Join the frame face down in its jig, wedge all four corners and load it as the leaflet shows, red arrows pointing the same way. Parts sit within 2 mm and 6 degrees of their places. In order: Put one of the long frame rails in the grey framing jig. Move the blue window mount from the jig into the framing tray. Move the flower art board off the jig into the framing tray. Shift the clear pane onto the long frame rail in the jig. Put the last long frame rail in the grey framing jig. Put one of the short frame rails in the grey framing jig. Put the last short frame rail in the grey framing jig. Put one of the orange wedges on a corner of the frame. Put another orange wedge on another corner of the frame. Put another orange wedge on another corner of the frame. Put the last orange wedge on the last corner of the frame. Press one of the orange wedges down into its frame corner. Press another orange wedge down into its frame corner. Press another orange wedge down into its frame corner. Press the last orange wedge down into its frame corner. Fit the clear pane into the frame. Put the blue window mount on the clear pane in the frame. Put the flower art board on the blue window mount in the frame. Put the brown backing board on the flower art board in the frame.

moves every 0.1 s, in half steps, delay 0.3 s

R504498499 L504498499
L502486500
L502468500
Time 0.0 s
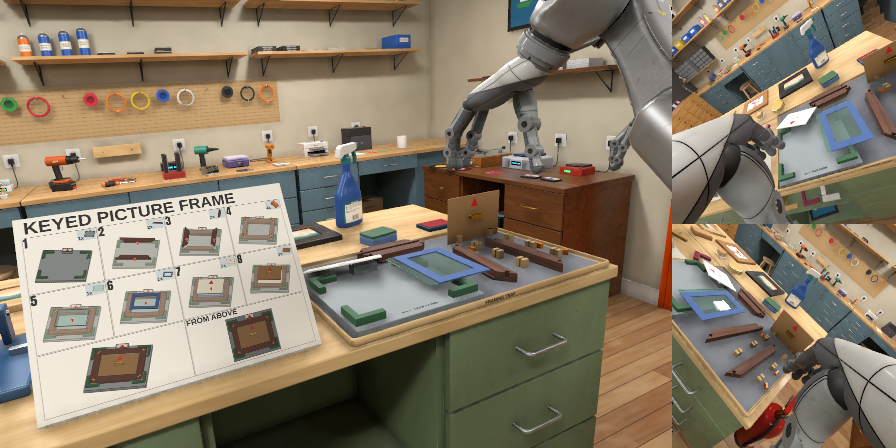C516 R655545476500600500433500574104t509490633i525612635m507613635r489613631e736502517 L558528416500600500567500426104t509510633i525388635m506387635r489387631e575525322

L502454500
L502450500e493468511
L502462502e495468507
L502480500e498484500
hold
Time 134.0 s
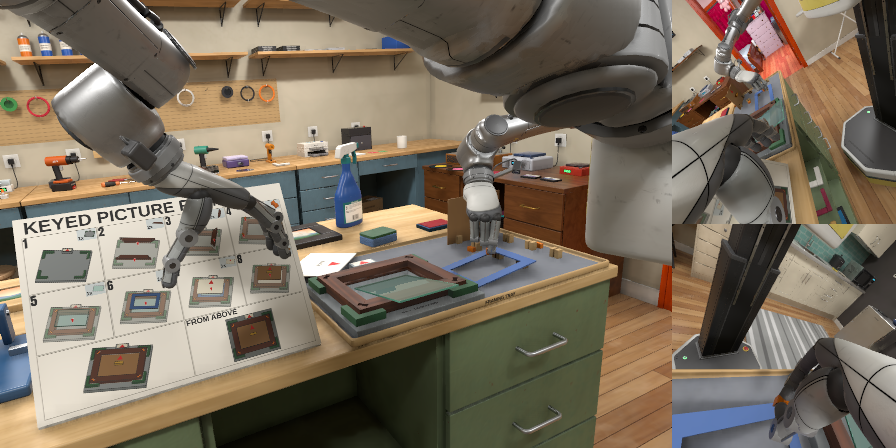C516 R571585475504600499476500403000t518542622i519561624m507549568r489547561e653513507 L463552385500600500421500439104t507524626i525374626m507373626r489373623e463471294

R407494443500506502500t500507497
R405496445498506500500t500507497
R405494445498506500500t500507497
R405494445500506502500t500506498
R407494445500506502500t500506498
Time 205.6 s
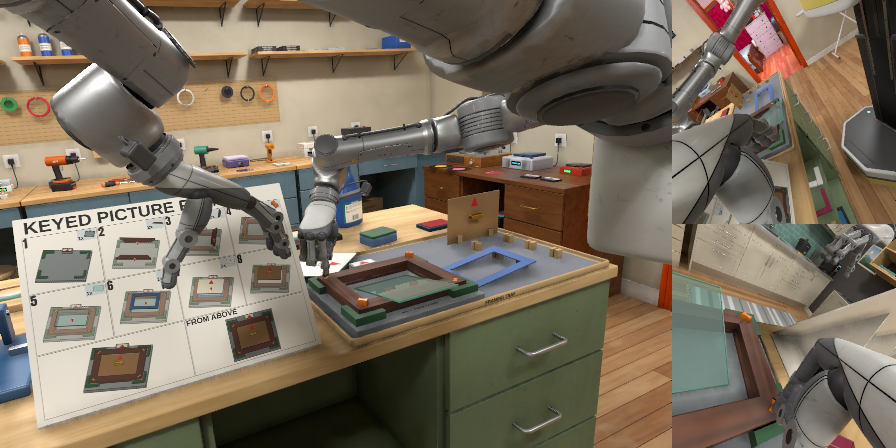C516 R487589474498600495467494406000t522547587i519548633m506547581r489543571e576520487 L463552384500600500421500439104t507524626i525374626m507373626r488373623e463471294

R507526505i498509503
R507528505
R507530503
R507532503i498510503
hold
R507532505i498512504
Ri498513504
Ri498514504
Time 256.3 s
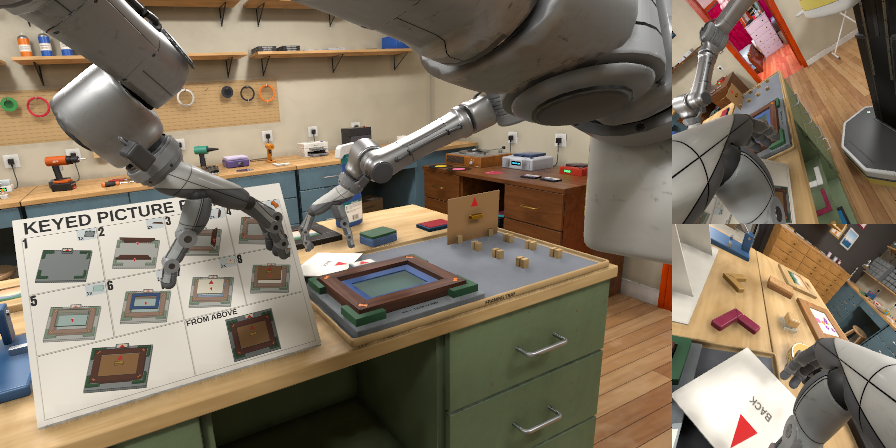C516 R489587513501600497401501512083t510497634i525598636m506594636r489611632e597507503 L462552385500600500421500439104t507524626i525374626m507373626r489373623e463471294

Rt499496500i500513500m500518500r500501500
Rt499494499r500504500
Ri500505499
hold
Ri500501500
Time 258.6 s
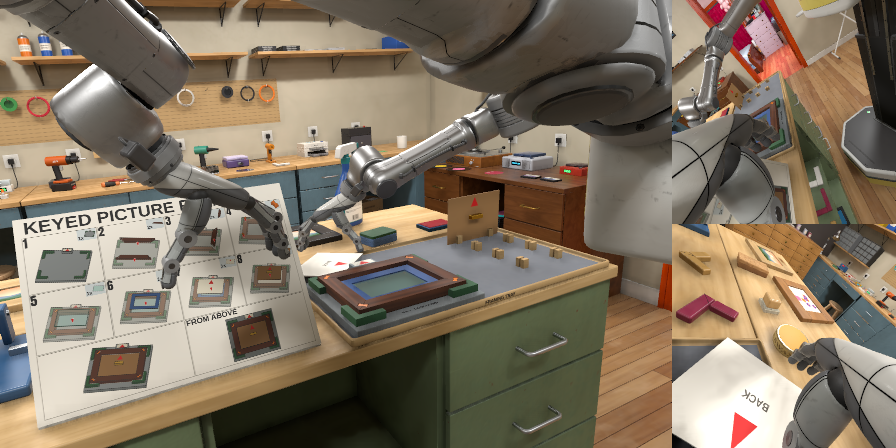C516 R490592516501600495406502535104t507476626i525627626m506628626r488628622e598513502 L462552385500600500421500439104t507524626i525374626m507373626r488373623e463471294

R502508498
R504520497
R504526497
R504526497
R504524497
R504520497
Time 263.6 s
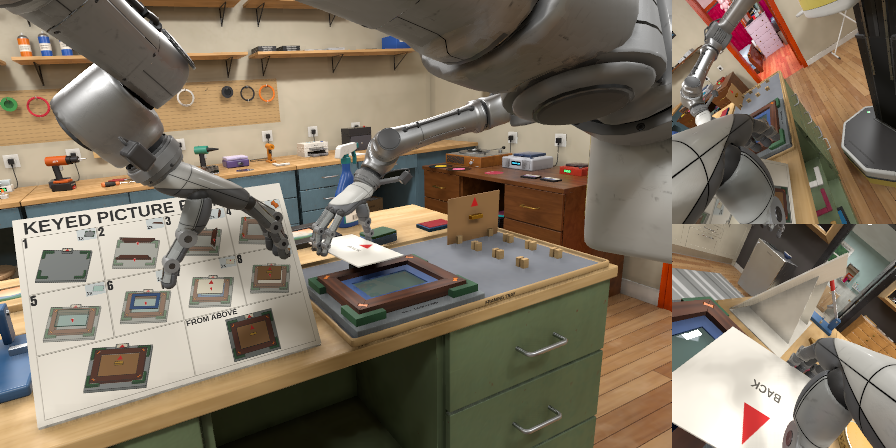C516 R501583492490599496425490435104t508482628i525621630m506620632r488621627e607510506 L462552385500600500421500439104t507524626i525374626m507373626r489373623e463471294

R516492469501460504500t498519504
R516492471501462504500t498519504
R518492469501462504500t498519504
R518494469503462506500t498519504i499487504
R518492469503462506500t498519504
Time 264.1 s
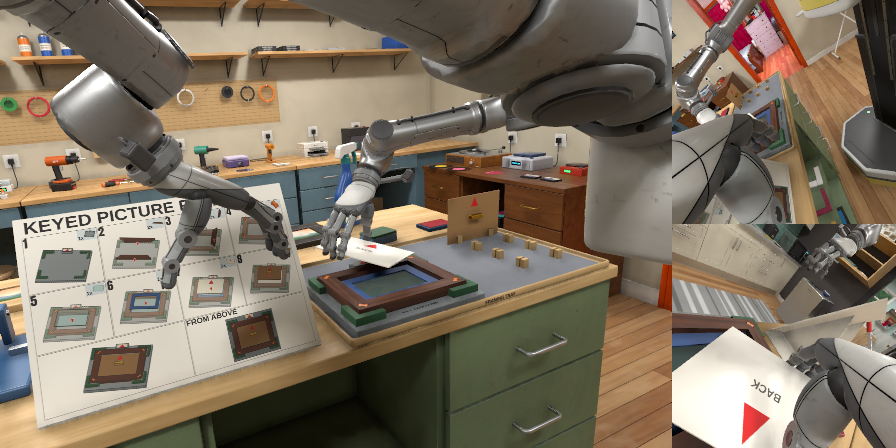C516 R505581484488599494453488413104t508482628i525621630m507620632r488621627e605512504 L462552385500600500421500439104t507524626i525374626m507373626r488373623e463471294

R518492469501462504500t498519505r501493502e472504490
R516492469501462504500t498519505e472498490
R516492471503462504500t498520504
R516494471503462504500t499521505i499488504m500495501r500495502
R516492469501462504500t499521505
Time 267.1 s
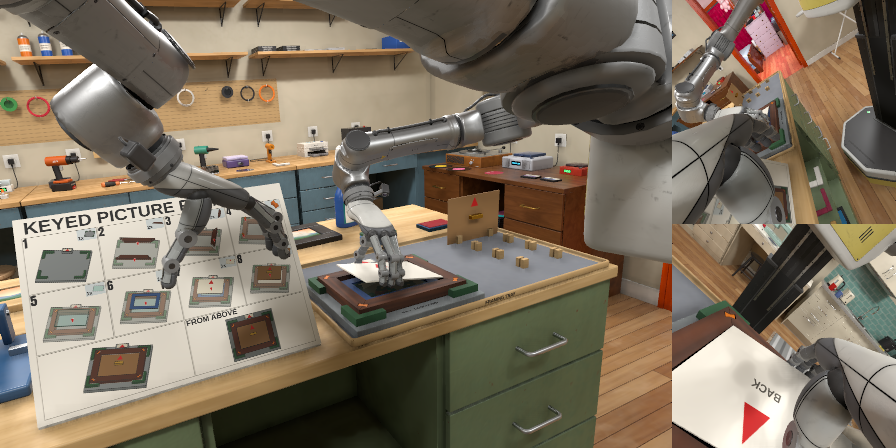C516 R515588463488599489543495410104t508482628i525621630m507620632r489621628e590518497 L462552385500600500421500439104t507524626i525374626m507373626r488373623e463470294

R508504499t498520504
R506502499t498520504
Rt498520504
Rt498520504
Rt498520504
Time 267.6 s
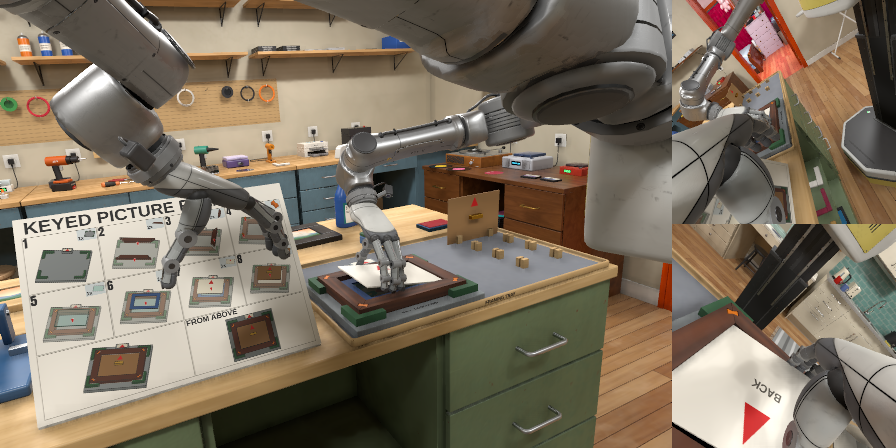C516 R516590463487599492542498409104t508482628i525621630m507620632r489621628e591518497 L462552385500600500421500439104t507524626i525374626m507373626r489373623e463470294

Rt498520504
R504500501t498520504
Rt498520504
Rt498520504m501495500
R504498501t498520504r500490503
Rt498520504
Rt498520504m500494501
Rt498516504i500490504m500495501r500492502
Rt499506502i500496502m500498501r500497501
Rt500499500i500500499m500501500r500501500
Ri500500499m500501499
Rt500500499i500501499r500501499
Rt500499499m500501498
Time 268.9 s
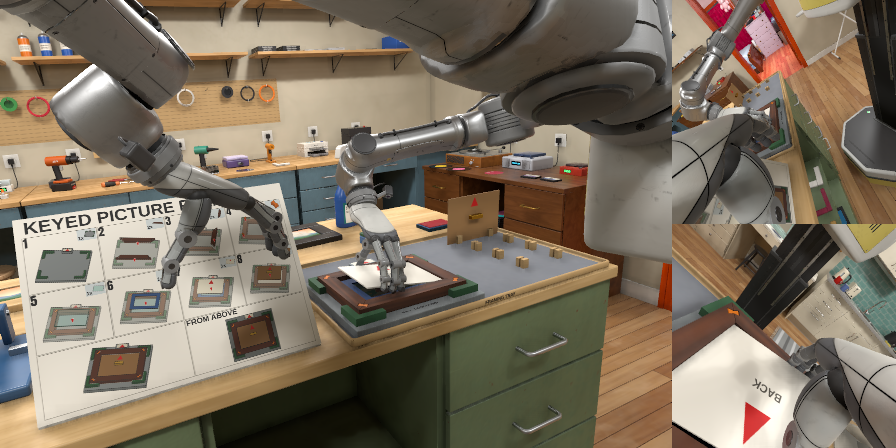C516 R516590463487599492542498409104t508481628i525622630m507621631r488621628e591518497 L462552385500600500421500439104t507524626i525374626m507373626r488373623e463470294

Rt500497499i500502499m500503498r500502498
Rt499495498i500505496m500505496r500504497
R502498500i500503497m500504497r500505496
Rt500498500m500502499
Rr501501499
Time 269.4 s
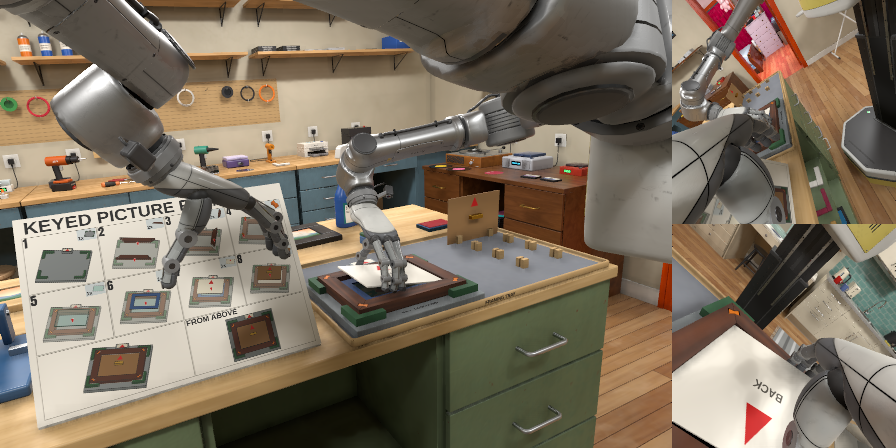C516 R516590464487599492542498409104t507478627i525624628m507624629r488624626e592518497 L462552385500600500421500439104t507524626i525374626m507373626r489373623e463470294

Rt500499500i500499501
hold
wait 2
R506476501
R507458503502500502500e503472510
R507466503
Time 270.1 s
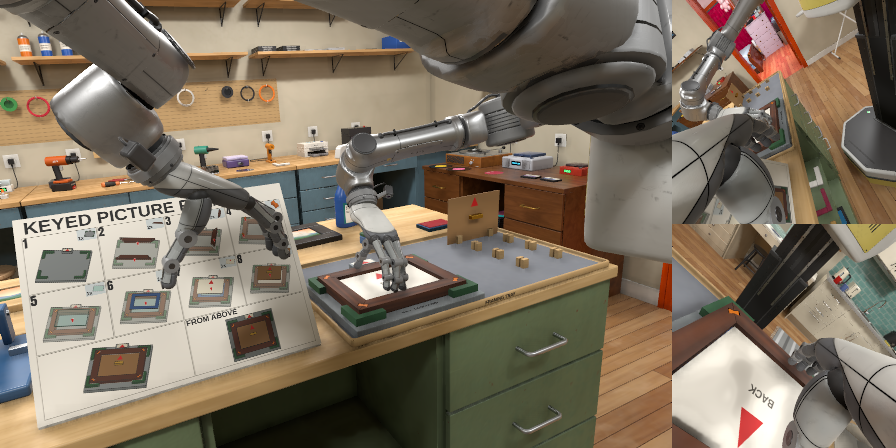C516 R516590464487599491542498409104t507476626i525626626m507627627r489628623e591518497 L462552385500600500421500439104t507524626i525374626m507373626r489373623e463470294

hold
hold
hold
R502498500
hold
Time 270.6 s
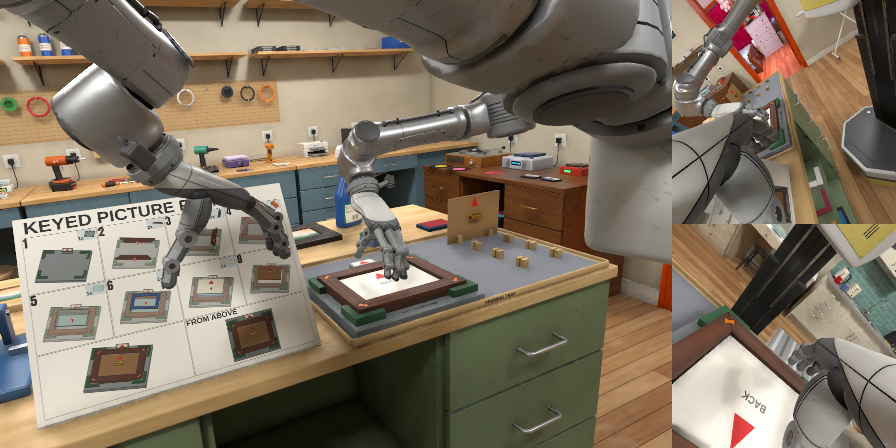C516 R516584464486599492542499409104t507476626i525626627m507627627r489628623e593514499 L462552385500600500421500439104t507524626i525374626m507373626r489373623e463471294

R502498500
R502498500
hold
R502498500
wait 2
Rt500502500i500498501m500499500r500498500
Rt501506503i500494505m500495503r499475504
Rt501511506i501489507m500491506r498435491
Rt501513506i501488507m500488507r500424463
Rm500490505r501448447
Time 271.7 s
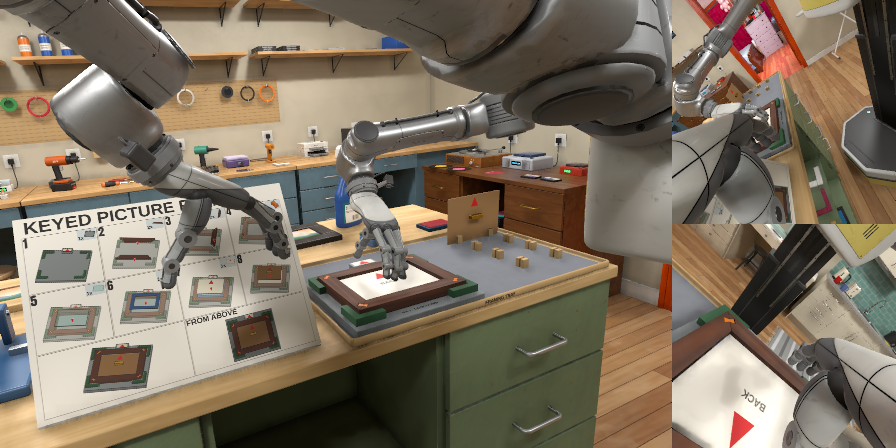C516 R516584464486599492542499409104t507477627i525625627m507626627r489625623e592514499 L462552385500600500421500439104t507524626i525374626m507373626r488373623e463471294

Rt501504502r502481460
Rr501497487
Rr501500495
R504494499t500502500i500498500m500497500
R506476501t501505501i500495501m500494501
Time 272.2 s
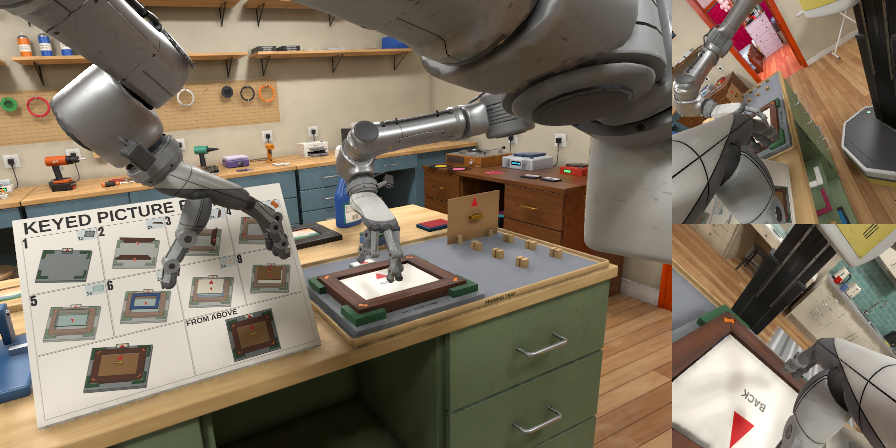C516 R516584464486599492542499409104t509490633i526612635m507613635r489544575e592514499 L462552385500600500421500439104t507524626i525374626m507373626r488373623e463471294

R511460507504500501500t501508500i500492500m500491500
R534466523517502506500t501509500i500491500m500490500
R558482538528502512500t502510500i500490500m500489500
R574494548534502513500t502510500i500490500m500489500e580462535
R574498550534502513500t502510500i500490500m500489500e579464529
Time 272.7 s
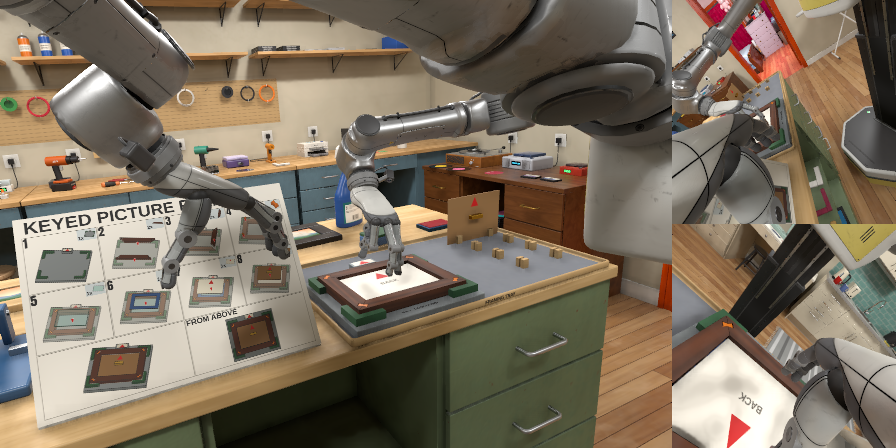C516 R517579465485599495542502409091t510497634i526604636m506605635r489544572e596510502 L462552385500600500421500439104t507524626i525374626m507373626r489373623e463471294

R572500550534504513500t502511500i500490500m500489500e578470523
R572502548534504513500t502511500i500490500m500489500
R572502548534504513500t502511501i500489500m500489500
R572502550534502513500t502510501i500489500m500489500
R572504550536502513500t501509500i500489500m500489500
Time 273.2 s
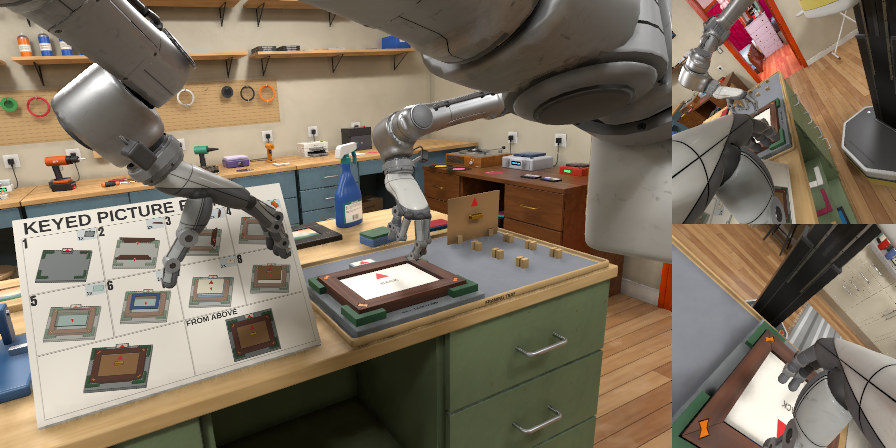C516 R534578479474593525537534413059t512513634i526588636m506587635r489544572e618502509 L463552385500600500421500439104t507524626i525374626m507373626r488373623e463471294

R572504550536504513500t502509500i500494500m500495500
R572504550536504513500t501504500i500494500m500495500
R572504550534504513500t501503500i500496500
R570504551534504513500i500498500m500499500
R570504553536504513500t501508498i500496499m500497499r500500498
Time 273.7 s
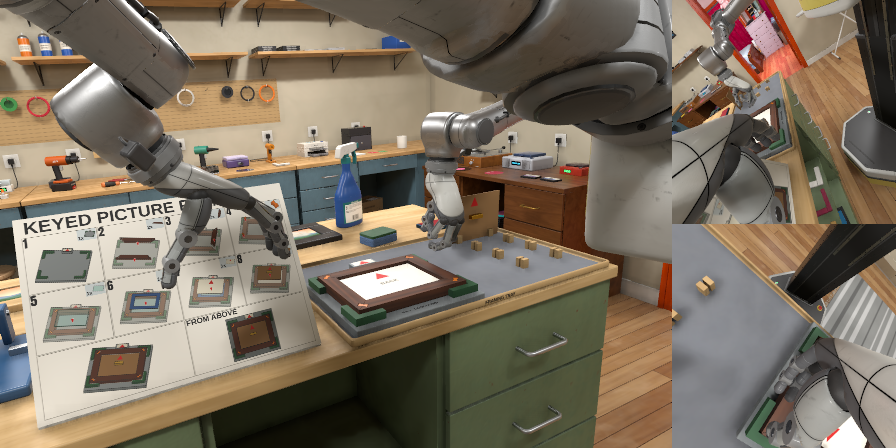C516 R552579494464577554529563428029t515528634i526573636m506572635r489544572e641501510 L462552385500600500421500439104t507524626i525374626m507373626r489373623e463471294

R570504553536502513500t500502500i500499500m500499500r500499500
R570504553536502513500t500503499i500498499m500498499r500499500
R570506551536504513500t500498501i500501500m500501500r500500501
R570506553536504513500
R570506553536504515500
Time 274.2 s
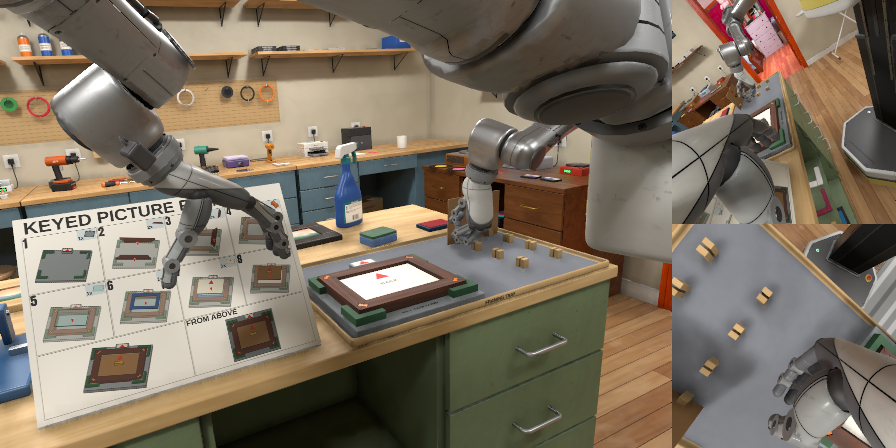C516 R570579509458552575518585451020t516533634i526569635m506569635r490543571e663504506 L463552385500600500421500439104t507524626i525374626m507373626r489373623e463471294

R570506553538502515500
R568506553538502513500
R566508553536502513500
R557526546530502512500e531516479
R540542539523502509500
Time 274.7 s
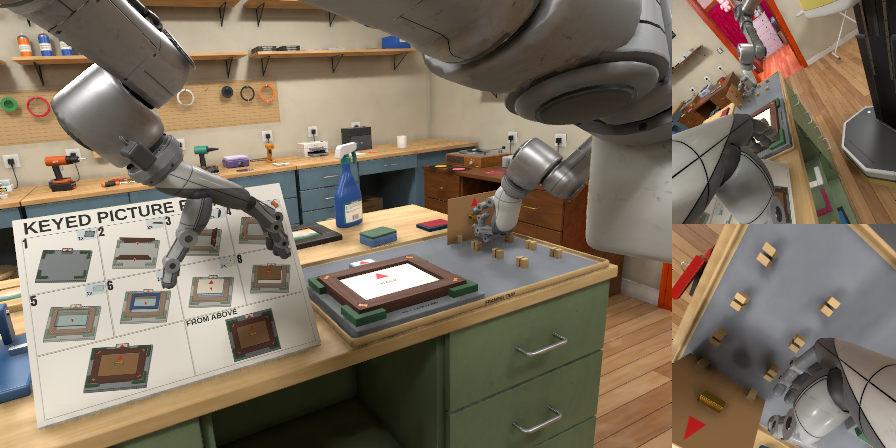C516 R587579523457520588505598481022t515531634i526569635m506570635r489544572e681507498 L463552385500600500421500439104t507524626i525374626m507373626r489373623e463471294

R512534541
R492516542504500501500
R490502528
R495498509
hold
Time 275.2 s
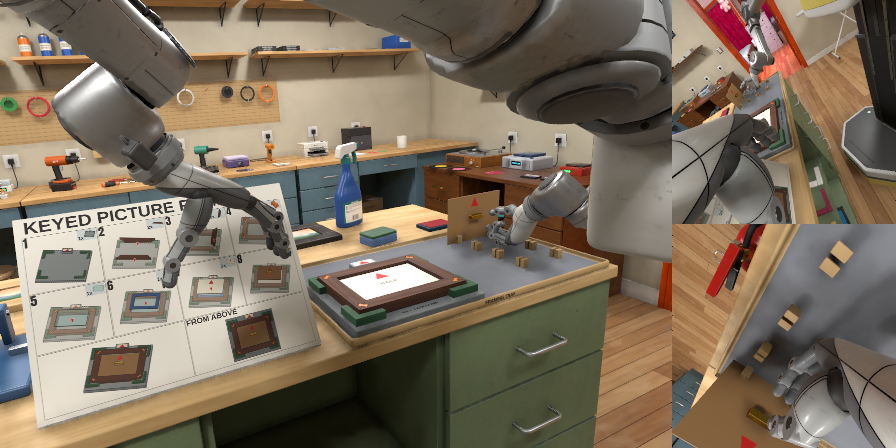C516 R597585536458499591498600500022t515531634i526569635m506570635r489544572e684511496 L463552385500600500421500439104t507524626i525374626m507373626r489373623e463471294

hold
hold
hold
R500500500
hold
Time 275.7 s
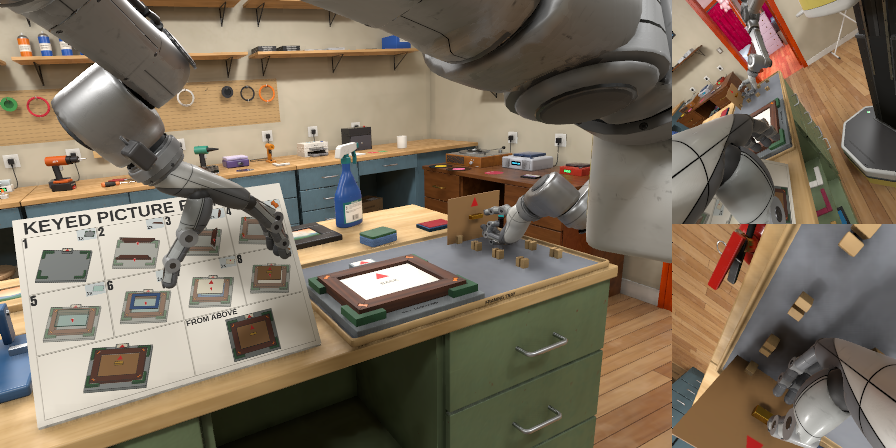C516 R596585538457499591498600500022t515531634i526569635m506570635r489544572e684511496 L463552385500600500421500439104t507524626i525374626m507373626r489373623e463471294

hold
hold
R495500509502500500500
R489500520504500499500
R486498526
R488498528
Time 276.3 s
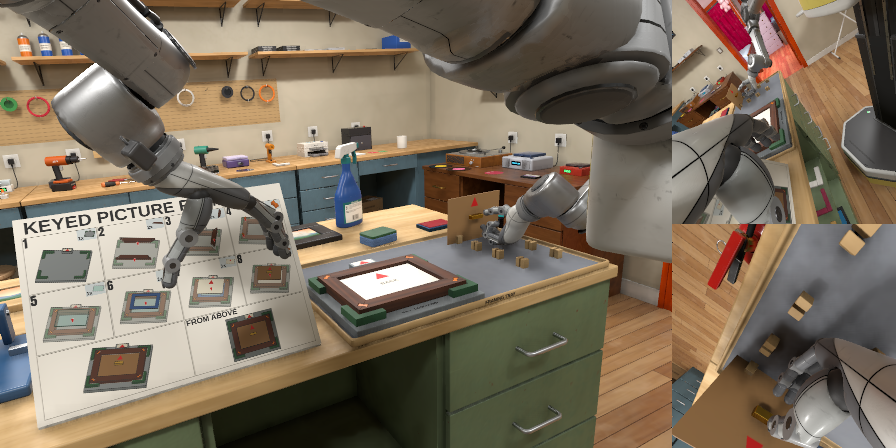C516 R595586539458498591498600501022t515531634i526569635m506570635r489544572e683512496 L463552385500600500421500439104t507524626i525374626m507373626r489373623e463471294

R491496525
R493496521
R493496511
hold
hold
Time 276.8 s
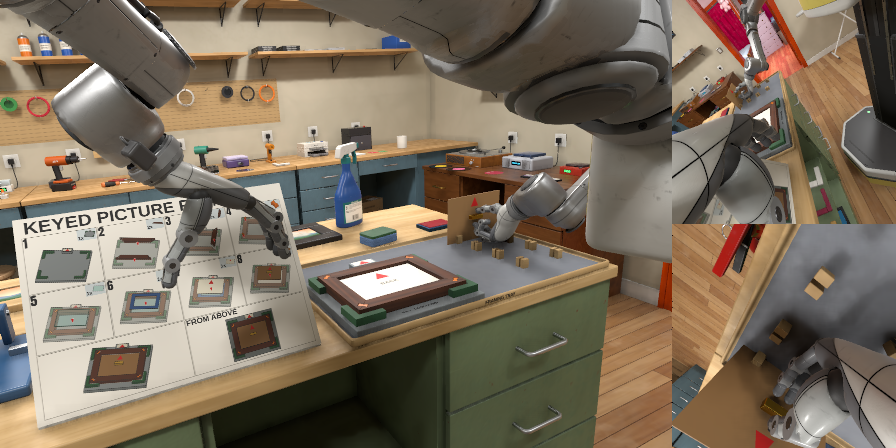C516 R592586546457497590498600502022t515531634i526569635m506570635r489544572e680513498 L463552385500600500421500439104t507524626i525374626m507373626r488373623e463471294

Rt500502500i500499500m500499500
Rt501505500i500496500m500496500
Rt501505500
Rt501505500i500496500m500496500
Rt501504500i500495500m500496500
Rt501504500m500496500
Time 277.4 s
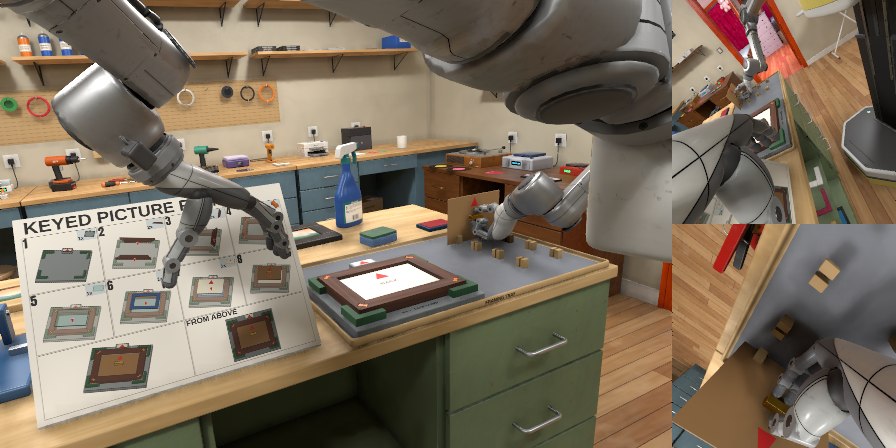C516 R591585546457497590498600502015t516535634i526566635m506567635r489544572e680513498 L463552385500600500421500439104t507524626i525374626m507373626r488373623e463471294

Rt500499500i500495500m500496500
Rt500505498i499498499m500499499
Rt502515494i498494497m500495497r500500497
Rt503525491i498491496m500492496
Rt503525490i498488495m500490495r500500497
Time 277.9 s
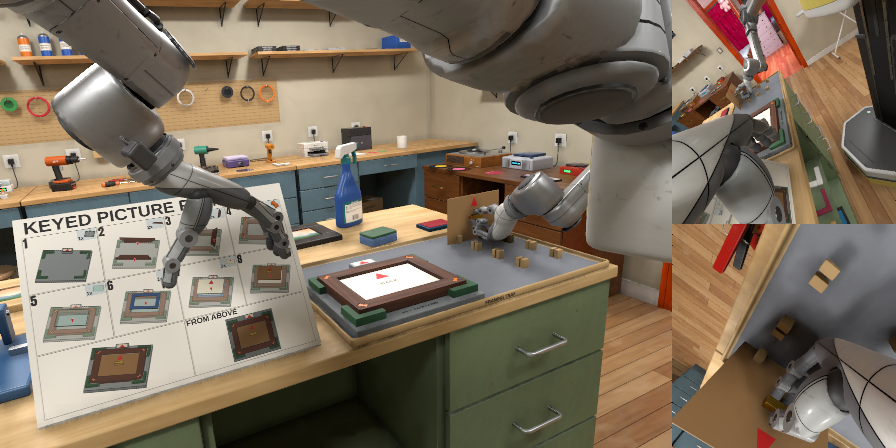C516 R591586546457497590498600502009t516536635i526562636m506563635r489544572e680513498 L463552385500600500421500439104t507524626i525374626m507373626r488373623e463471294

Rt502524491r500500497
R502500500t502523491m499489495r500500497
Rt502523490r500500497
Rt502523490r500500497
Rt502524491r500501497
R502494500t502523491r500501497
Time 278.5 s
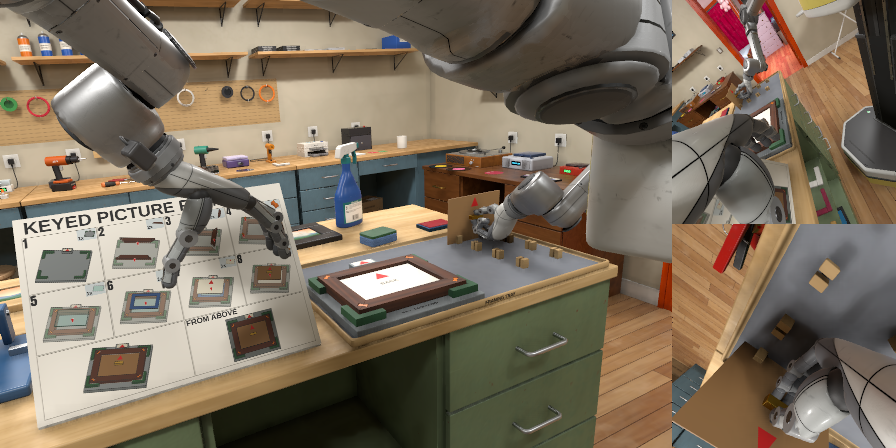C516 R591585546457497590498600502006t517540634i526562635m507562634r490544566e680513498 L463552385500600500421500439104t507524626i525374626m507373626r488373623e463471294

R502488500t502524491r500501497
R502482498t502523491
R502474498t502523491r499501499
R502464498t502523491r499502499
R500454498t502523491
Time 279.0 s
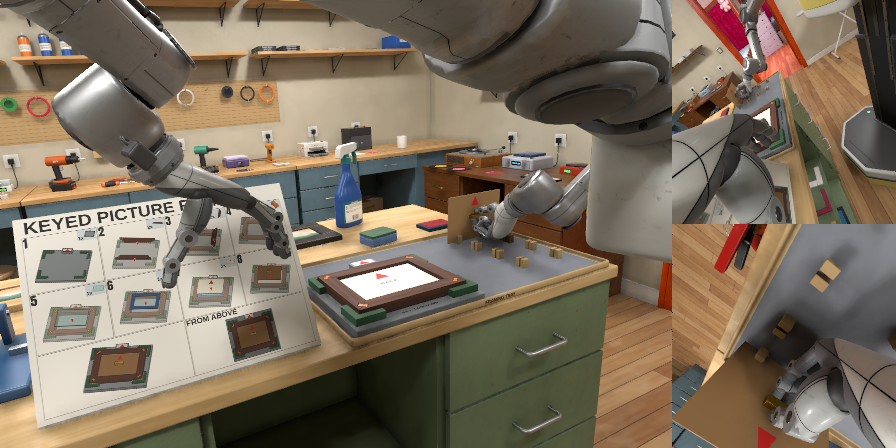C516 R591584546458498590498600502006t517540634i526562635m507563635r489545561e681511498 L463552385500600500421500439104t507524626i525374626m507373626r489373623e463471294

R495448493498500498500t502523491
R490446487493500497500t502523491
R473462467485500494500t502523491
R456482450474498490500t502523491
R445496437468498486500t502523491i498488496e449484527
